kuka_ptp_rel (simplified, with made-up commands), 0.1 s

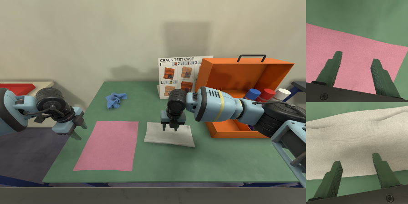R joints 93 28 -89 103 77 -87 76, 445 -90 65, 1 2 -100, -2 -100 -2, 51. L joints 112 70 -105 119 -94 80 -41, 399 344 104, 0 0 -100, 100 -1 0, 49. Torso joints 474. Base. Head 0 44. Camera 149 0 548, 72 0 -70, 0 -100 0

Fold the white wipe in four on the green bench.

R: PTP_REL {A1 -0.52, A2 -0.26, A3 -1.27, A4 -0.93, A5 -0.62, A6 1.46, A7 0.38}
L: PTP_REL {A1 -0.19, A2 -0.07, A3 -0.11, A4 -0.11, A5 -0.06, A6 -0.14, A7 -0.03}
